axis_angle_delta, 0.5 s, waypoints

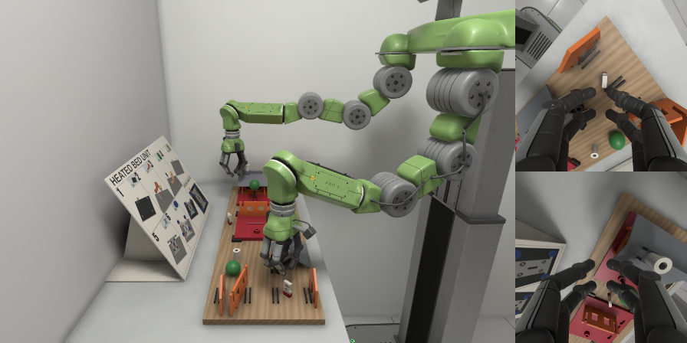R 668 -290 143, 0 0 -100, -89 -46 0, 16, tips 18 -16 147, 18 16 146, -18 15 146, -18 -15 146. L 521 296 96, 0 -1 -100, 72 70 -1, 15, tips 18 15 147, 18 -15 147, -18 -15 146, -18 15 147. Base. Camera 596 978 582, -2 -94 -33, -100 2 -1

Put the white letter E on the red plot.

right position: 0.0 0.0 0.0; thumb: 0.0 0.0 0.0; index: 0.0 0.0 0.0; middle: 0.0 0.0 0.0; ring: 0.0 0.0 0.0
left position: -0.2 1.1 -1.7; rotation: 0.11 -0.21 -0.97 1.2; gripper: 1.5; thumb: 0.0 0.0 0.0; index: 0.0 0.0 0.0; middle: 0.0 0.0 0.0; ring: 0.0 0.0 0.0
base: 0.0 0.0 0.0
